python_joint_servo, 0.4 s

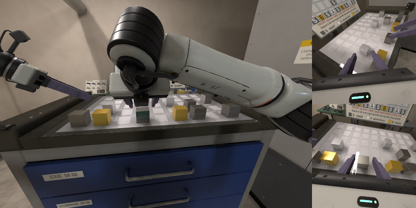R joints 111 6 -71 96 -121 99 75, 524 62 324, 81 12 -58, 15 -99 0, 68. L joints 102 66 -61 88 -69 77 -15, 553 288 344, 58 -58 -57, -71 -71 0, 60. Torso joints 386. Base. Head 2 19. Camera 163 3 447, 95 3 -33, 3 -100 0
right.servo_j([1.939, 0.101, -1.241, 1.682, -2.119, 1.730, 1.314])
right.gripper.move(0.068)
left.servo_j([1.780, 1.149, -1.068, 1.536, -1.199, 1.342, -0.270])
left.gripper.move(0.060)
torso.move(0.386)
base.move(0.000, 0.000, 0.000)
head.move(0.028, 0.332)

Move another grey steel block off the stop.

right.servo_j([1.862, 0.110, -1.311, 1.683, -2.195, 1.656, 1.327])
head.move(0.026, 0.332)
